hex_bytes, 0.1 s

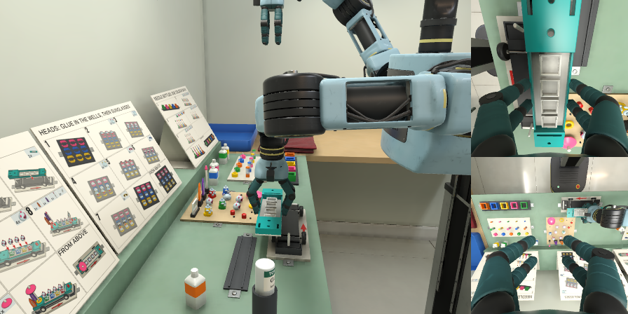R 105 -48 1046, 0 100 0, -16 0 -99, 40, tips 19 -28 131, 19 28 131, -19 28 131, -19 -28 131. L 87 372 812, 0 100 0, -99 0 14, 53, tips 19 35 131, 19 -34 131, -19 -34 131, -19 35 131. Base. Camera 450, 0 28 96, 100 1 0

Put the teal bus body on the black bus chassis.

800800800800800800A4E8008008008008008008008008008008008007DA781807800800800A91800800800800800800800800800800800800800800800
